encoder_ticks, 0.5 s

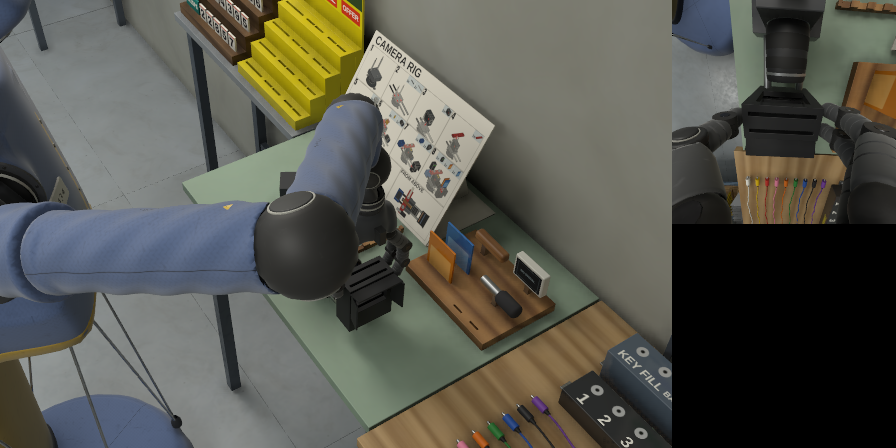R joints 120 35 -119 120 -69 15 150, 664 -159 157, 1 0 -100, 93 36 1, 98, tips 0 -63 177, 15 58 178, -15 58 178. Torso joints 628. Base. Camera 406 -1204 1342, 14 70 -70, 98 -20 -1
3409,2450,695,3409,1266,2217,3757,98,0,-63,177,15,58,178,-15,58,178,628,0,0,2048

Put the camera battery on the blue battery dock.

3444,2451,704,3406,1251,2257,3754,111,0,-67,177,15,65,178,-15,65,178,627,0,0,2048
